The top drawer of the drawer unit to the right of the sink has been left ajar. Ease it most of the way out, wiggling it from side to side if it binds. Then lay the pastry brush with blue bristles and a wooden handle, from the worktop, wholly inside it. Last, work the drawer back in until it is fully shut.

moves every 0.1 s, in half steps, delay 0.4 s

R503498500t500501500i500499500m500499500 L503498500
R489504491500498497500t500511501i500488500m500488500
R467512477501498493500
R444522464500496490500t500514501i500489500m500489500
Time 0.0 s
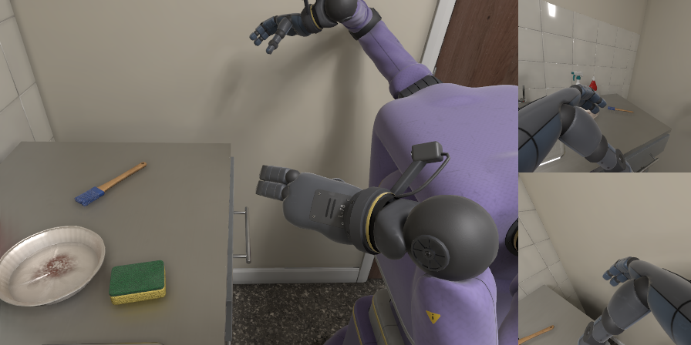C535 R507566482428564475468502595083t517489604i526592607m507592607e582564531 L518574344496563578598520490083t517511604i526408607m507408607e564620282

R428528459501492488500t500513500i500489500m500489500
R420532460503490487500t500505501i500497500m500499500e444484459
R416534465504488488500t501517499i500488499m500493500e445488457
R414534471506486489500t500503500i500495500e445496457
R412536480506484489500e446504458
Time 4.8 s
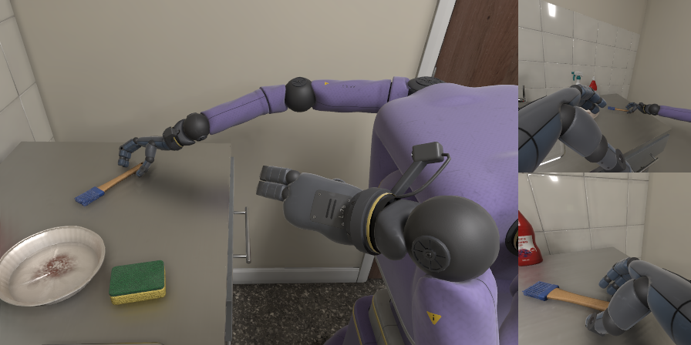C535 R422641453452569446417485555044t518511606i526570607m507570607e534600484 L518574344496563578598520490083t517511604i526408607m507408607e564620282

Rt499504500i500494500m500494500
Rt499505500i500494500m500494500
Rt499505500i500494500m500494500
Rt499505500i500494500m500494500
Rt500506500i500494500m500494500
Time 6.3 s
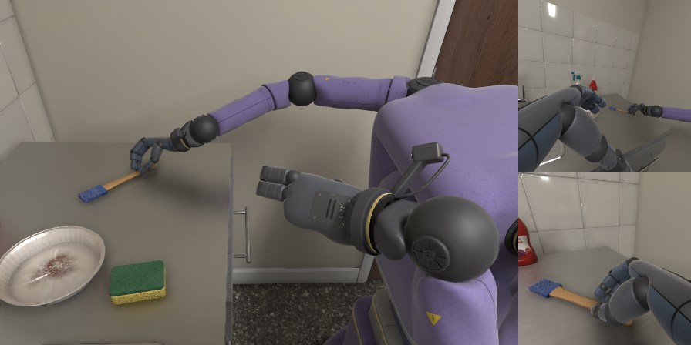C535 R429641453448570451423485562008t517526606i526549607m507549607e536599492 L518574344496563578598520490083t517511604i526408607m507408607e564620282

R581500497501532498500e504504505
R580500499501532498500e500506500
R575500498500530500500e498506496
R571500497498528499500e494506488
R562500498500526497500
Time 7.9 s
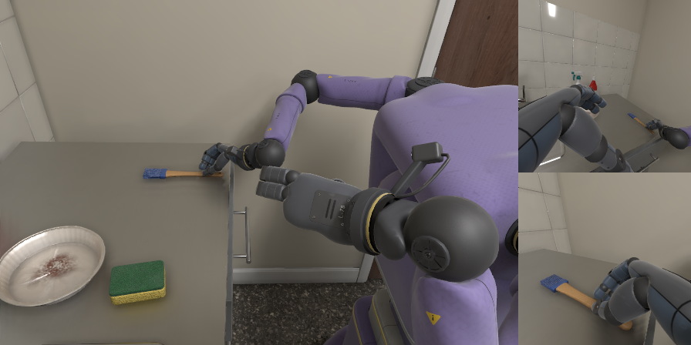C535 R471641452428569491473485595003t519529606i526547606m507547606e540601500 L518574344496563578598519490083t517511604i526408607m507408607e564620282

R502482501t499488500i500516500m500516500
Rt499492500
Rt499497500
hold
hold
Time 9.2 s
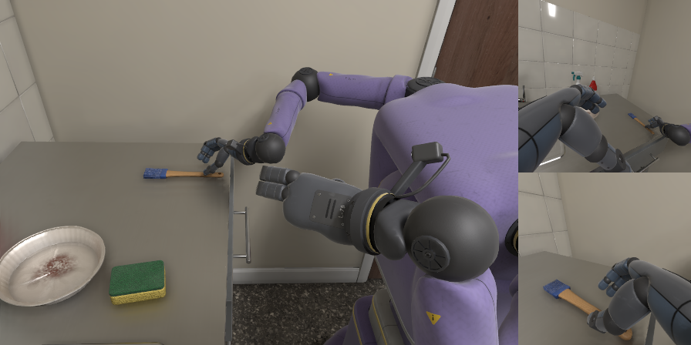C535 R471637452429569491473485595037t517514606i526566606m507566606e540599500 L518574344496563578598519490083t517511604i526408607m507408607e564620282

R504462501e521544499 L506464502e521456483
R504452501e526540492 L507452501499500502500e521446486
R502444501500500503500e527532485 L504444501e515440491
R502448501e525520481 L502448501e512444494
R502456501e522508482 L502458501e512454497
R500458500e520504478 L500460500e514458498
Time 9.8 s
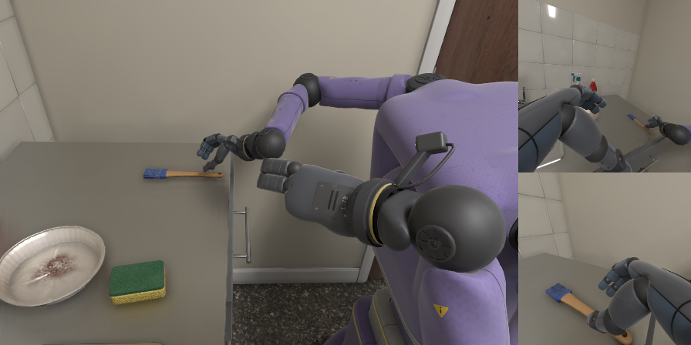C535 R471632452429570491473485595037t517514606i526566606m507566606e543605500 L518570344496563578598520490083t517511604i526408607m507408607e566615280

R500460500e521504476 L500460500e513456500
R503458500e523506470 L502456501e511454499
R503460500e525512464 L502458501e511454499
R500468500e528516458 L500468500e514462498
R499484502500500500500e527526455 L500484500e512478497
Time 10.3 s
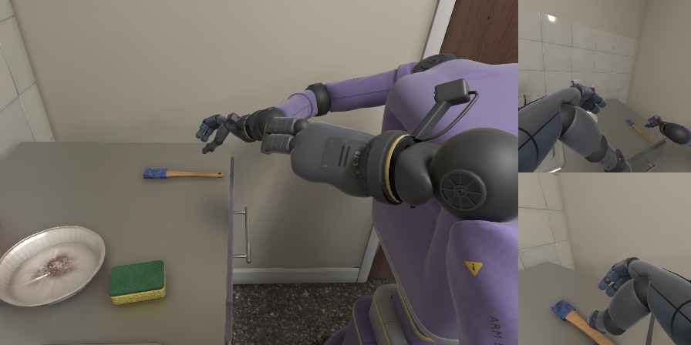C535 R471619452428569491473485595037t517514606i526566606m507566606e549609496 L519557344496563578597520489083t517511604i526408607m507408607e570599278

Re519528466 L499496502e507492498
R502500501
R502496501
hold
hold
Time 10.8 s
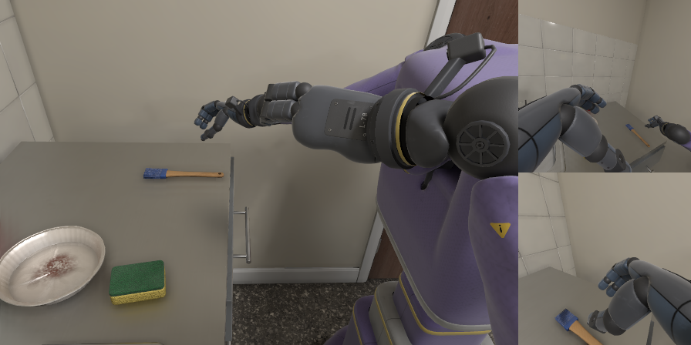C535 R471611452429569490473485595037t517514606i526566606m507566606e557613486 L518548344496563578597520489083t517511604i526408607m507408607e574589277

R505498506501492498500
R506500515502482497500 L504496501
R508504522504474495500
R513506523504468495500
R517508521505464496500
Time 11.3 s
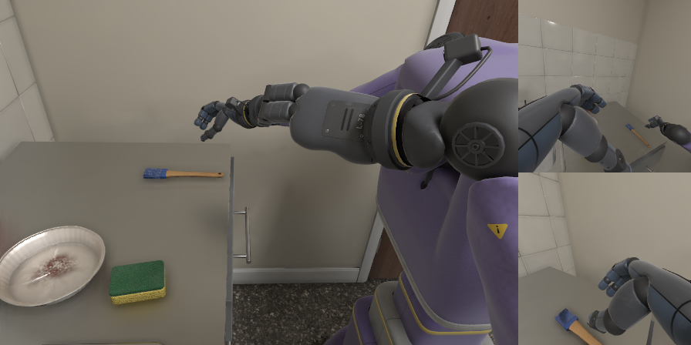C535 R471612452429569491473485595037t517514606i526566606m507566606e558615484 L518548344496563578597520489083t517511604i526408607m507408607e574588277

R519514518510464497500
R523518516510464500500
R527522511512466501500e540488559
R533528506513466503500
R537532501515468507500
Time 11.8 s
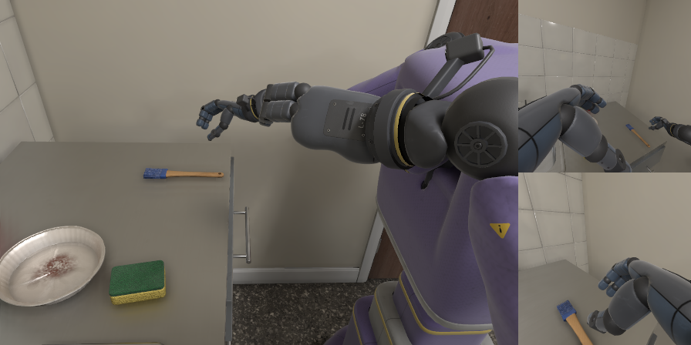C535 R474614457436573476449483584037t517514606i526566606m507566606e564615497 L518548344496563578597520489083t517511604i526408607m507408607e575588277

R545540494515470509500
R550546488519470512500
R554552483520474513500
R557558476522478517500
R559564470522480520500
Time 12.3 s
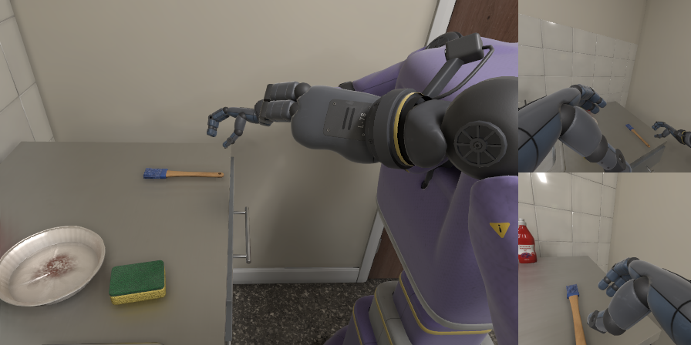C535 R481621459444575466426472561037t517514606i526566606m507566606e576613512 L518548344496563578597520489083t517511604i526408607m507408607e575588277

R560570465525484520500e541534489
R556574460527488521500e536540477
R552576457530490521500e534546463
R542576456529494518500e527548455
R529576457529494518500e517546449
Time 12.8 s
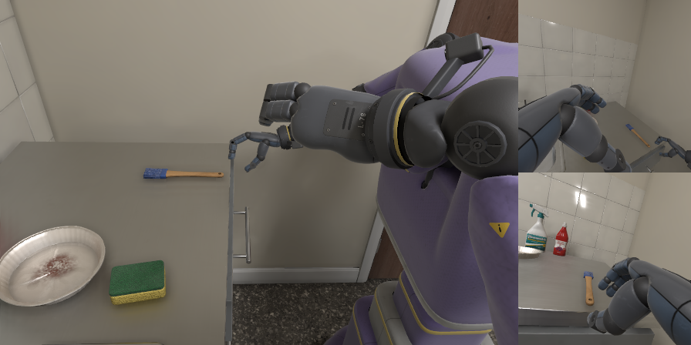C535 R495637453441574467420451534037t517514606i526566606m507566606e590617517 L518548344496563578597520489083t517511604i526408607m507408607e575588277

R508570463525494514500e502536451
R487558475517496508500e488524457
R475542486509496505500e479514466
R473528492
R475520496
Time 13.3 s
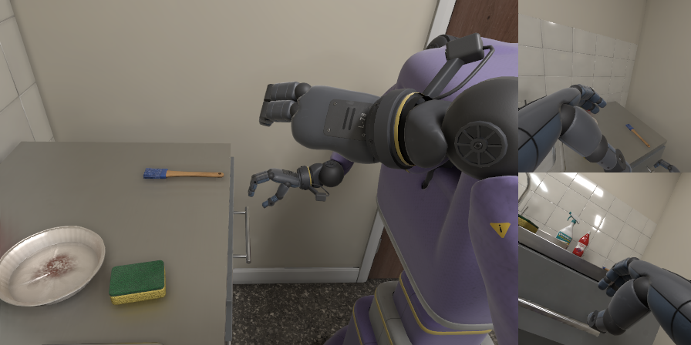C535 R507659442430570482428431511037t517514606i526566606m507566606e598629508 L518548344496563578597520489083t517511604i526408607m507408607e574588277

R480518497
R486512499
hold
hold
Rt500503500i500499500m500499500
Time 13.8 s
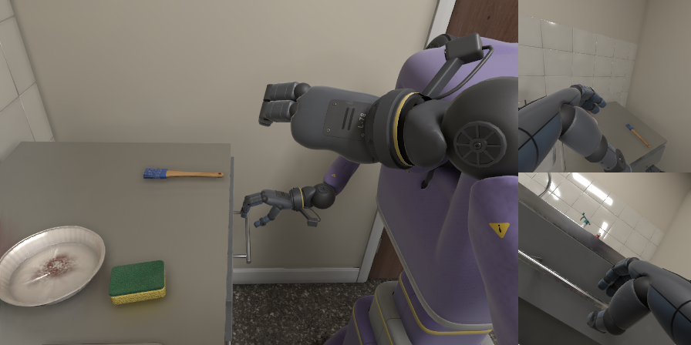C535 R501671438428568486431428503037t517514606i526566606m507566606e595634499 L518548344496563578597520489083t517511604i526408607m507408607e575588277

Rt500507500i500495500m500495500
hold
Rt499505500i500495500m500495500
Rt499505500i500495500m500495500
Ri500495500m500495500
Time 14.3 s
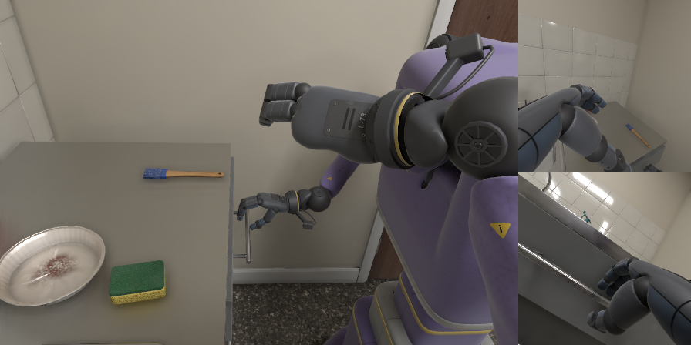C535 R499672437428568485431428503035t517515606i526566606m507566606e593634497 L518548344496563578597520489083t517511604i526408607m507408607e575588277

Rt500504500i500495500m500495500
Rt500504500i500495500m500495500
Rt500505500i500495500m500495500
Rt500505500i500495500m500495500
Rt500505500i500495500m500495500
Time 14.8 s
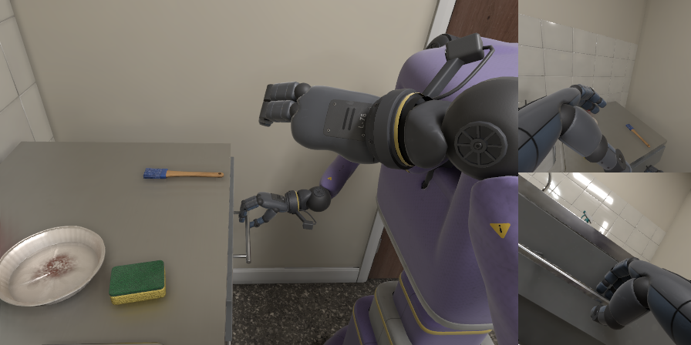C535 R499672437428568485431428503018t516523606i526557606m507557606e594634497 L518548344496563578597520489083t517511604i526408607m507408607e575588277

Rt500502500i500497500m500497500
Rt501515495i500491496m500496498
Rt503528487i500483490m500491495
R503498500t505535479i500477485m500488493
R516496499t505533481i500478486m500488494
R537492501t505532482i500477486m500487494
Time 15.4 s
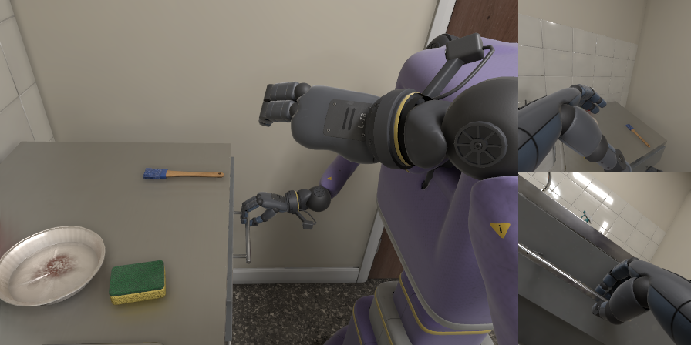C535 R499672437428568485431428503007t517528606i526551607m507551607e593634497 L518548344496563578597520489083t517511604i526408607m507408607e575588277

R562488502499498502500t505530483
R576488503496496502500
R583488504494492501500e539486538
R585488505492490501500e536482541
R583488504492488501500e538480539
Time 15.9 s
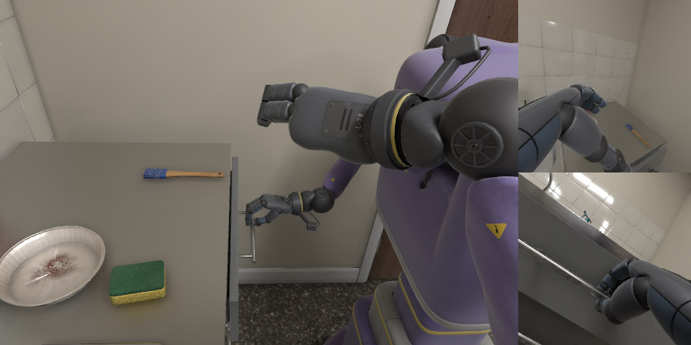C535 R504674438428568486431428503000t517534604i526548605m507548605e595634498 L518548344496563578597520489083t517511604i526408607m507408607e575588277

R583486504490488500500e538478539
R583486504490486500500e535476540
R583486504487484500500e530474539
R583486504487484500500e526470538
R584486502488484499500
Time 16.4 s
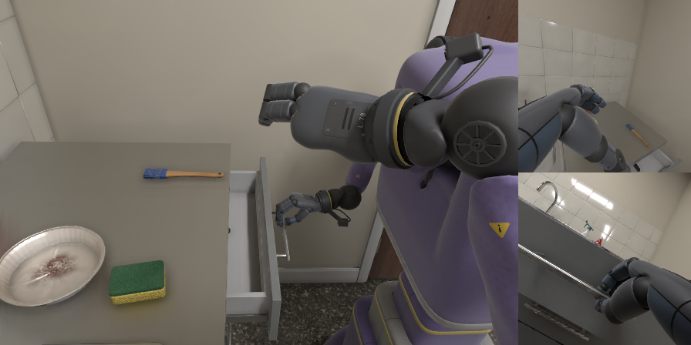C535 R525674438430568476430429502000t517534604i526546605m507546605e606631507 L518548344496563578597520489083t517511604i526408607m507408607e575588277

R584486502488484496500
R584484502488484496500
R584484502487486497500
R583484501488486496500
R582484503490488497500
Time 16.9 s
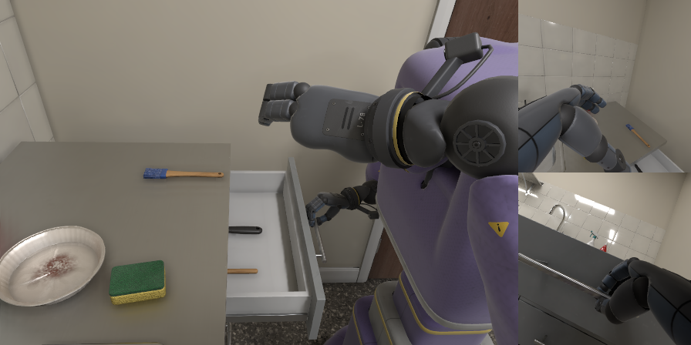C535 R546674439436566460428430500000t517535604i526546605m507546605e615625516 L518548344496563578597520489083t517511604i526408607m507408607e575588277

R583484501490490497500
R577482502492492497500
R568482500494494498500
R556482500
R543482500
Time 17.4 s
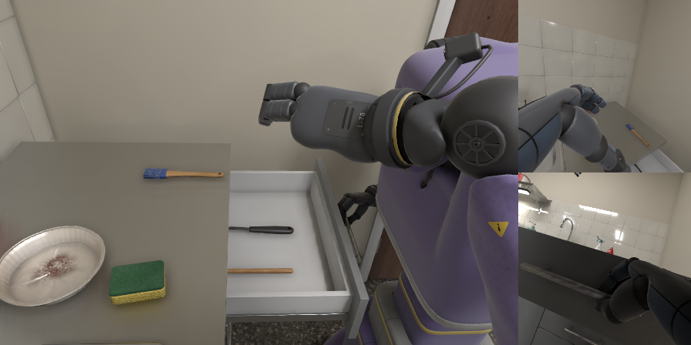C535 R568675440444564448425434499000t516535604i526545605m507545605e621619522 L518548344496563578597520489083t517511604i526408607m507408607e575588277

R528482499
hold
hold
Rt505529484i500483489m500493496
Rt502515494i500491495m500496498
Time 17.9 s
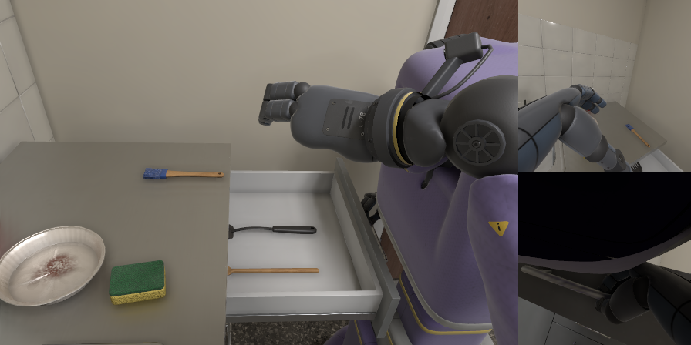C535 R582675440447564445424435498000t516535604i526545605m507545605e626617523 L518548344496563578597520489083t517511604i526408607m507408607e575588277

R504482501t500499500i500501500m500501500
R504482501t500498500i500502500m500502500
R506486502t501499499i500504500m500504500
R505492504501498498500t503494499i500513500m500512500
R506492505t504480499i500526501m500522501
R515482517t504475499i500524501m500519502
R525470530499500502500t502481499m500516501
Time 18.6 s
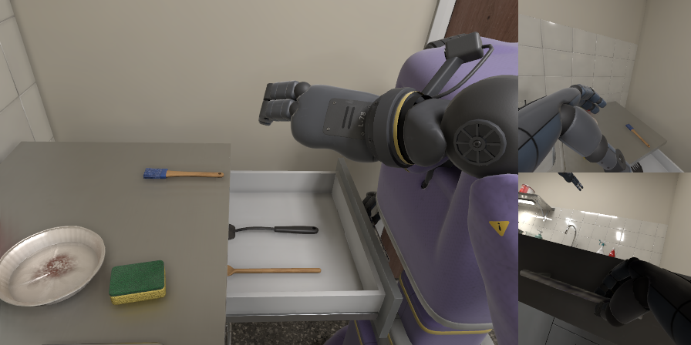C535 R583673440446563444425434499004t514527606i526546605m507546605e626616524 L518548344496563578597520489083t517511604i526408607m507408607e575588277

R522448540493504512500t500494500i500508500
R512430547486510522500t499502501m500504500
R491424551483516525500
R468424548482520524500
R444432543480524520500
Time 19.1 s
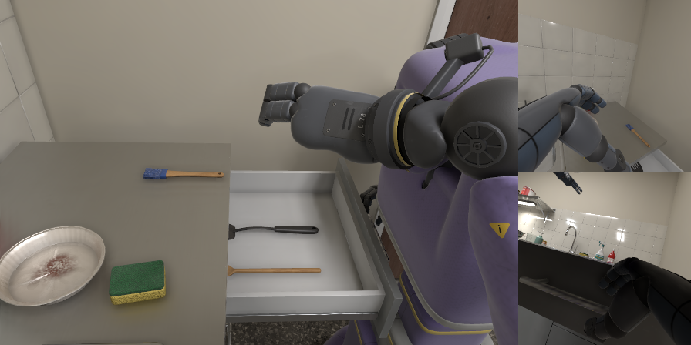C535 R586668444446563443425434498053t518503605i526571607m507571607e626611527 L518548344496563578597520489083t517511604i526408607m507408607e575588277

R425440538480526512500
R413448531481526505500
R408458524483524499500
R402468518484524495500
R398472514485524491500
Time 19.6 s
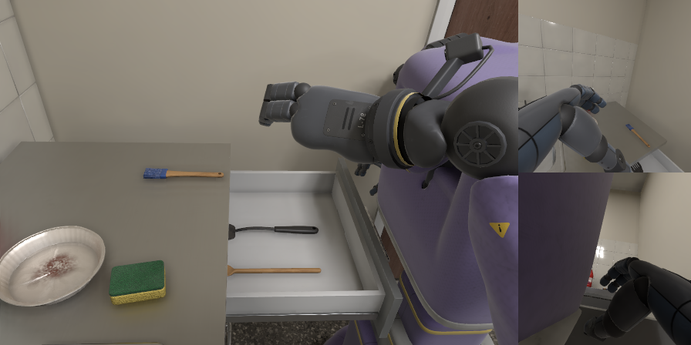C535 R580649456427541445441422520055t517504606i526575606m507575606e625603533 L518548344496563578597520489083t517511604i526408607m507408607e574588277

R396478510484522488500e466520491
R395482507484522485500
R395486502484522482500
R394488499485520481500
R393490498486520479500
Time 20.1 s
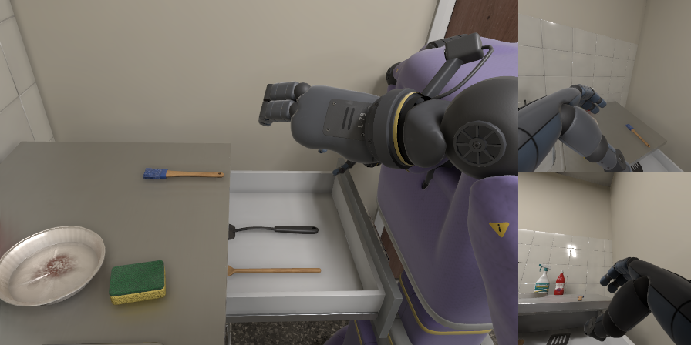C535 R553638463416534457447429546055t517505606i526575606m507575606e619604533 L518548344496563578597520489083t517511604i526408607m507408607e574588277

R393494498486522479500e439544458
R392494495484522478500e428542449
R392494492484522478500e424540441
R393496490487522477500e420536433
R393494488487522477500e413526427
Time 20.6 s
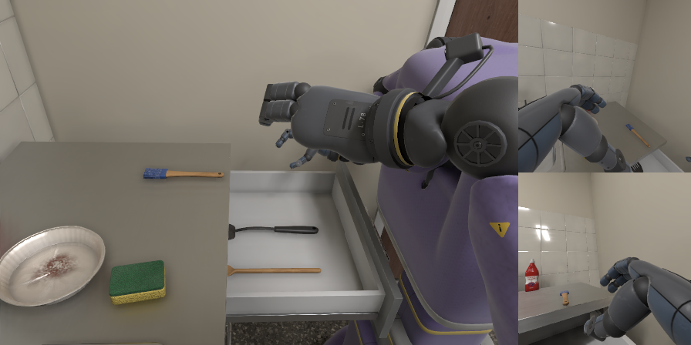C535 R522635464415543469448446566055t517505606i526575606m507575606e608614526 L518548344496563578597520489083t517511604i526408607m507408607e574588277

R393494485487522477500e407514420
R392492482489522479500e405502413
R392490479489522479500e404490405
R396486477490522480500e405476401
R403482475494522482500e409460402
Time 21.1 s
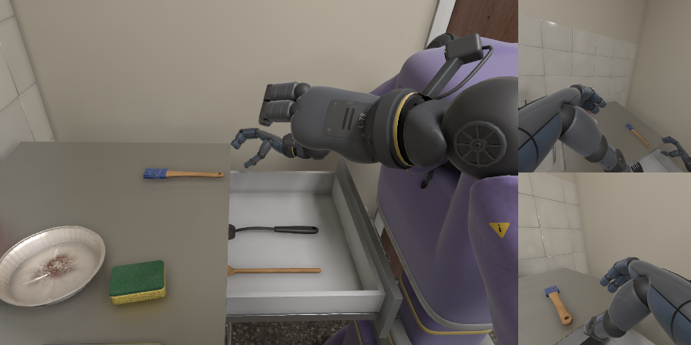C535 R492634462420557479455467583055t517505606i526575606m507575606e587624509 L518548344496563578597520489083t517511604i526408607m507408607e574588277

R410478473495520484500e415448404
R427476473499514489500e432444414
R447476477501510493500e452448432
R473482489501506496500e474468459
L503498502
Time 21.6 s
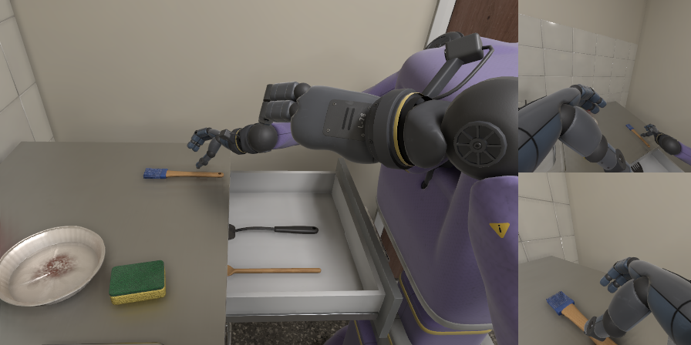C535 R463632456430570489469484594055t517505606i526575606m507575606e561619483 L518548344496563578597520490083t517511604i526408607m507408607e575588277

hold
hold
hold
hold
hold
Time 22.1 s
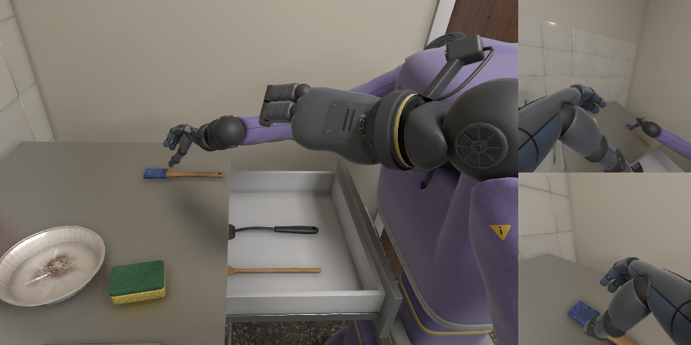C535 R450628451434575494475486596055t517505606i526575606m507575606e550610469 L518548344495563578597520490083t517511604i526408607m507408607e575588277

R502498504
hold
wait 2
R483514499
R466532499
R467540497499502502500
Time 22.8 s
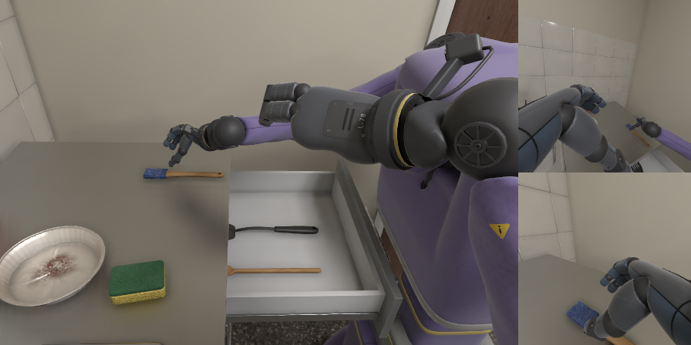C535 R450628451434575494475486596055t517505606i526575606m507575606e551610469 L518548344496563578597520489083t517511604i526408607m507408607e575588277

R480540500
R492532501
R499524502
R502518501500500500500
R503514502
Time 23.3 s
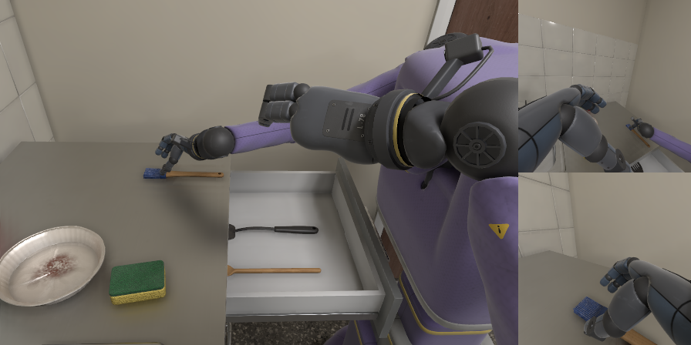C535 R444636451434575494476486596055t517505606i526575606m507575606e548606463 L518548344496563578597520489083t517511604i526408607m507408607e575588277

R503506502
hold
R503504502
hold
Rt498504500i500495500m500495500
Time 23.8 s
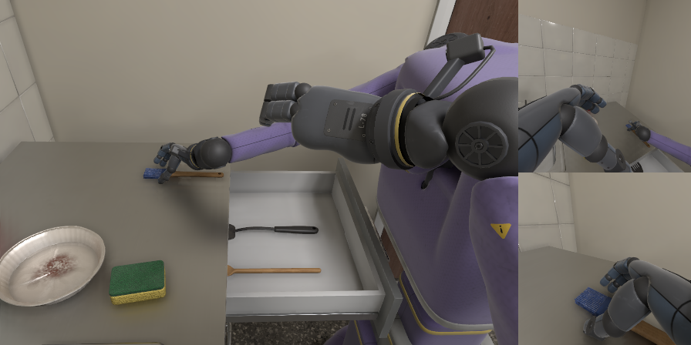C535 R442642450434574494476486596055t518505606i526575606m507575606e548605458 L518548344495563578597520489083t517511604i526408607m507408607e575588277

hold
R503506502t498504500i500495500m500495500
Rt498504500i500495500m500495500
Rt498504500i500495500m500495500
Rt497504500i500495500m500495500
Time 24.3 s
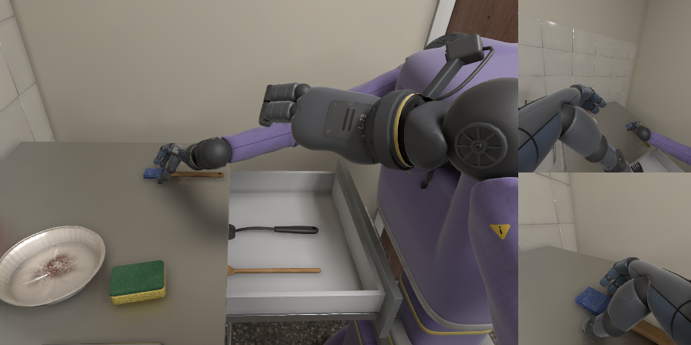C535 R442642450434574494476487596052t519506606i526573607m507573607e548605458 L518548344496563578597520489083t517511604i526408607m507408607e575588277

Rt497505500i500495500m500495500
Ri500495500m500495500
Rt497505500i500495500m500495500
Rt497505500i500495500m500495500
Rt497505500i500495500m500495500
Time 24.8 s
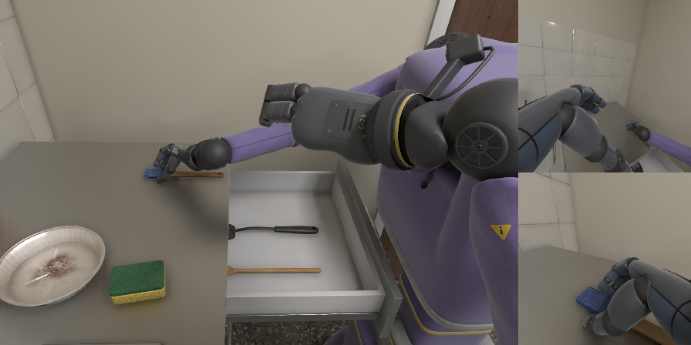C535 R442642450434574493476487596042t520508606i526565607m507565607e547604457 L518548344496563578597520489083t517511604i526408607m507408607e575588277

Rt498505500i500494500m500494500
Rt498501500i500494500m500499500
Ri500493499
Ri500493499m500500499
hold
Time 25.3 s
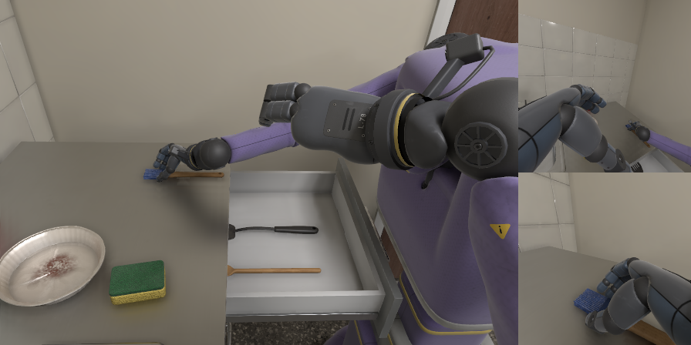C535 R442642451433574494476486596032t519512606i526560607m507560607e547604457 L518548344496563578597520489083t517511604i526408607m507408607e574588277

hold
R507498501
R507490501
R504484501i500496499
R504478501t499510499i500495498m500497499
R506478502t500515498i500492498m500496499
R505480504t500511498i500494498m500497499
R505478504
R507472501t500509499i500494498
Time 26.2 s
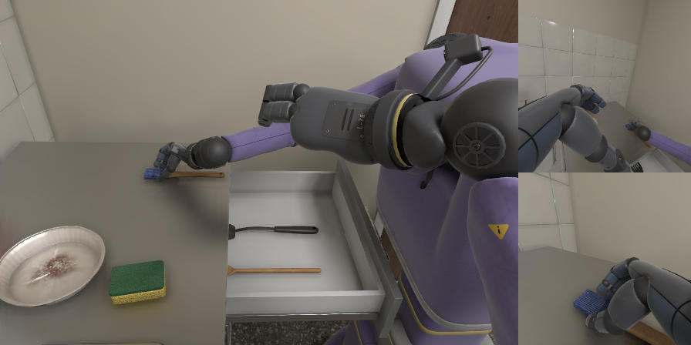C535 R442641450434575494476486596032t518511606i526558607m507558607e548605458 L518548344496563578597520489083t517511604i526408607m507408607e575588277

R514460501500498500500
R526450500
R547458501500496500500e516524548
R566472500500494500500
R568492500501494498500t499511499i500493498m500496499
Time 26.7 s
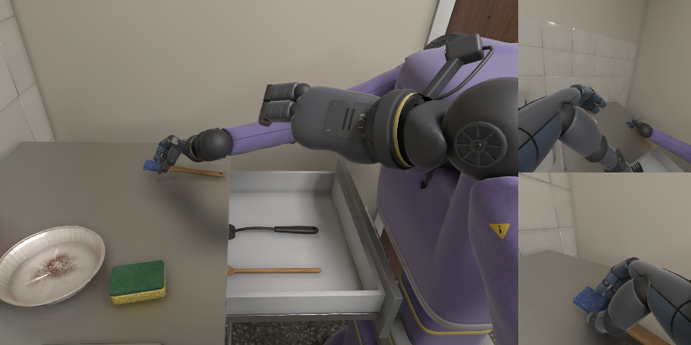C535 R443635450434575494476486596030t518513606i526558607m507558607e548605461 L518548344496563578597520489083t517511604i526408607m507408607e575588277

R558502500500494500500t499512498i500492497
R533504500500496500500t499514498i500491497m500495498
R512500501t499515497i500490496m500494498
Rt499510499i500493498m500496499
Rt499509499i500494498
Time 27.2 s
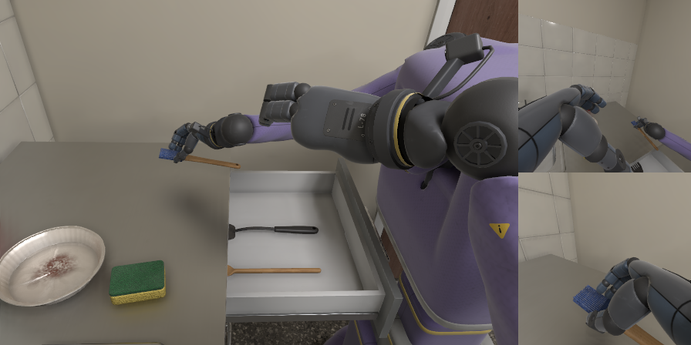C535 R456627450434575492472486595030t519513606i526558607m507558607e553613473 L518548344496563578597520489083t517511604i526408607m507408607e575588277

R507498501
R535504504500496497500
R568510507501492496500e535526543
R592516506501490496500e549534551
R605520498501488496500e556536549
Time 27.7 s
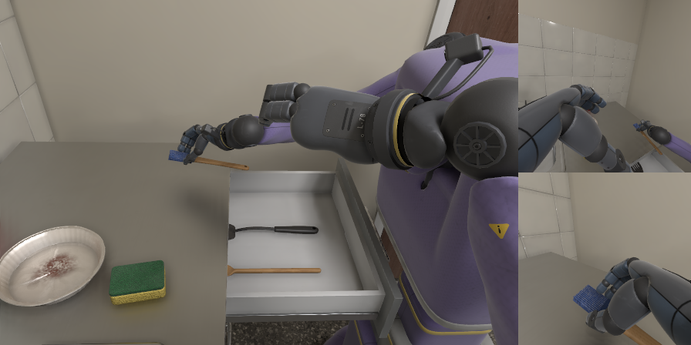C535 R460628450434575491471486595030t519513606i526558607m507558607e556616476 L518548344496563578597520489083t517511604i526408607m507408607e574588277

R607524492501488496500t499511499i500493498e558534543
R605526488501488496500t499513498i500492497m500495498e557530537
R603536489499488494500t499515498i500491497e558526533
R596548491501488493500t499516497i500490496m500494498e561524532
R580566499502488494500t499515498i500491497m500495499e561518532
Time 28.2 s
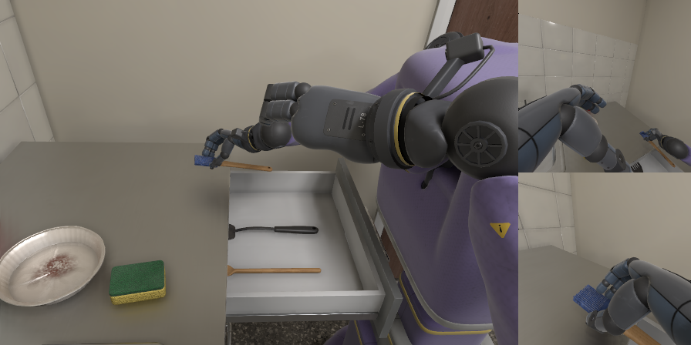C535 R478631450438577486463486592030t519513606i526558607m507558607e566623486 L518548344496563578597520489083t517511604i526408607m507408607e575588277

R559582508501490496500t499513498i500492498e557512534
R530592521501492496500e547506531
R505596529501494496500t498510499i500493498m500496499e533502523
R489584530501494498500t498509499i500494498e517500514
R482568526t498511498i500493497e506500505
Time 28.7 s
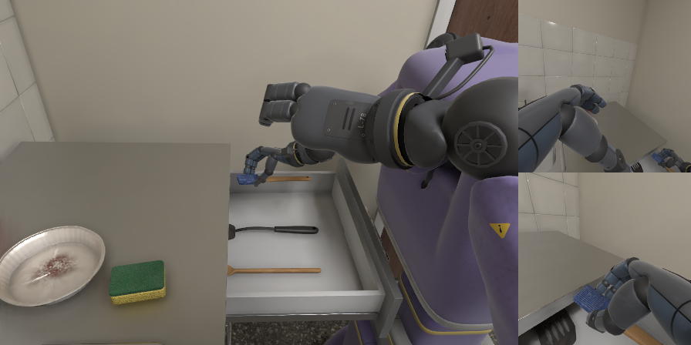C535 R504644448443580480452488587029t519513606i526558607m507558607e583630496 L518548344496563578597520489083t517511604i526408607m507408607e575588277

R482550519t499513498i500492497m500495498
R485536513t499515497i500491496
R488526509t499513498i500492497
R491518505t498509499i500494498m500497499
R492516507t498508499
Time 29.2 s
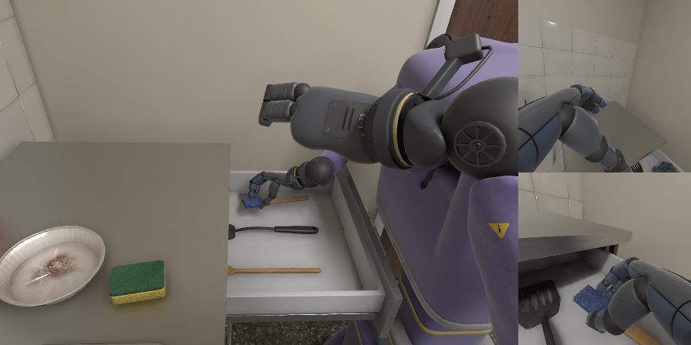C535 R506668454446581478447488584030t519513606i526558607m507558607e591631502 L518548344496563578597520489083t517511604i526408607m507408607e574588277

R494516505
hold
R500500500
hold
hold
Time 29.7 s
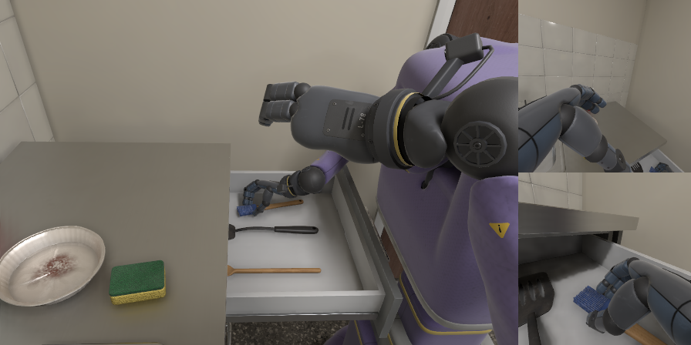C535 R502676457446581478447488584030t519513606i526558607m507558607e591632500 L518548344496563578597520489083t517511604i526408607m507408607e574588277

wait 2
R501500498
hold
Rt499510499
Rt499512498i500493498m500496499
Rt499513498i500492498m500495499
Rt499515498i500491497
R501498498t500507499i500495498m500497499
Rt500499500i500500499m500500499
